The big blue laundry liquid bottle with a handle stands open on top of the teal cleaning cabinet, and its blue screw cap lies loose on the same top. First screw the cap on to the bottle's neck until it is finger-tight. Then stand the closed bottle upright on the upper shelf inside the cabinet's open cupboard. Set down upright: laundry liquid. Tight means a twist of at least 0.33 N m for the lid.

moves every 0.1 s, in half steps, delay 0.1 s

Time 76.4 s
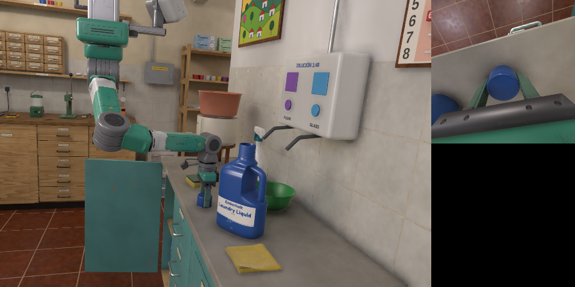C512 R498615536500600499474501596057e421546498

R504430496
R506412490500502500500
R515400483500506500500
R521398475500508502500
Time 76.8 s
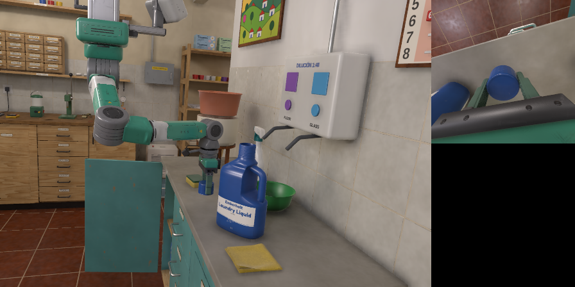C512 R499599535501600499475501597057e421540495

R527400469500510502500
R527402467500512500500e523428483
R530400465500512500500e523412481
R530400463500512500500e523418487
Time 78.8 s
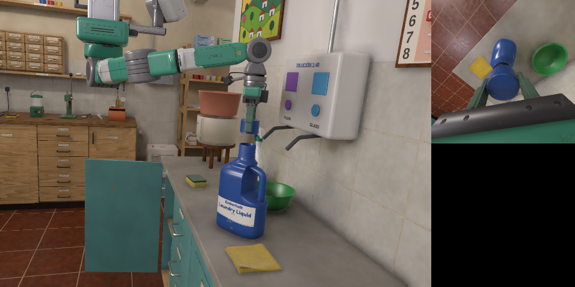C512 R528535492500600500520500598057e444493499

hold
R500516500
R500532498
R500540498
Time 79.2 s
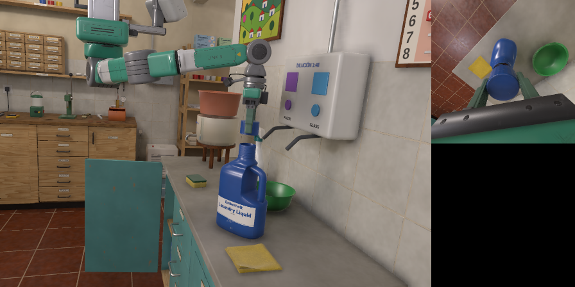C512 R528537492500600500520500598057e444494498

R500538498
R500538500
R498536500
R500536500
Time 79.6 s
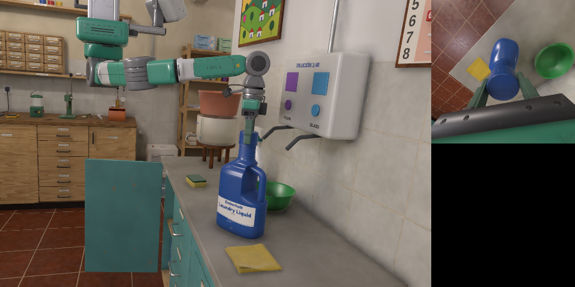C512 R528545492500600500520500598057e443499498

R500536500
R500532500e498512498
R500526500e496508498
R500516500
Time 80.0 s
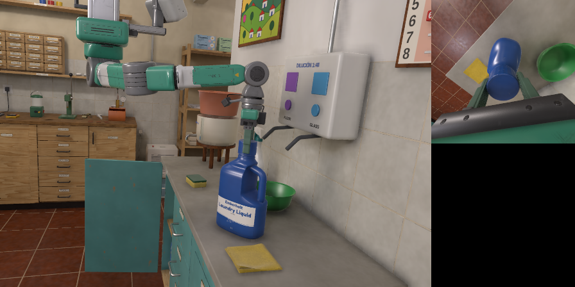C512 R528552492500600500520500598057e442502497

hold
hold
R500506500500524500500
R500508500500554500500
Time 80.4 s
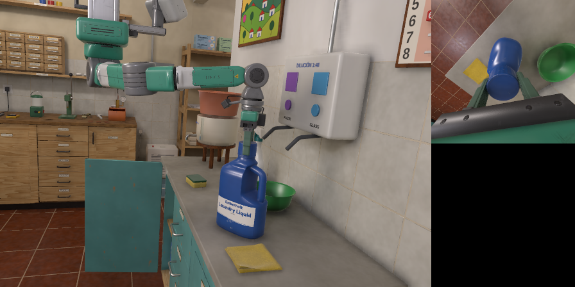C512 R528553492500600500522500598057e442503497

R500508500500584500500e498504500
R500510500500602498500e502504498
R500510500500614498500e500506498
R500512500500616500500
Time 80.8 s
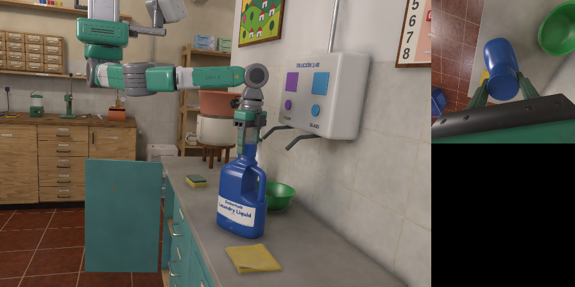C512 R528553492500600500574500568057e442503497

R500512500500616500500
R500514500500616498500
R500514500498616498500e502512500
R500516500498616500500e498506500
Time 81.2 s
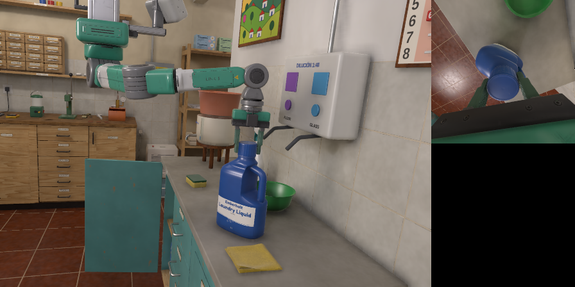C512 R528553492500600500600500492057e442505497

R500518500500614498500
R500518500500616498500
R500520500498618500500
R502520500498616500500e500516504
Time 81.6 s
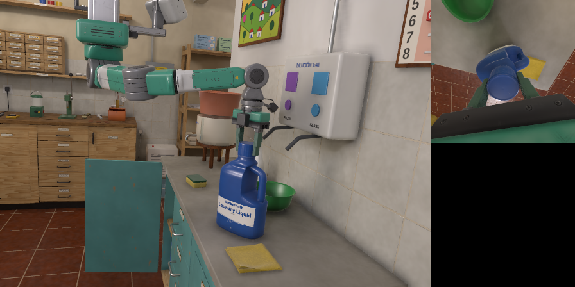C512 R528553492500600500563500423057e442506497

R500522500498616498500e502514500
R500522500498616498500e498510498
R500524500498616500500
R500524500498616500500
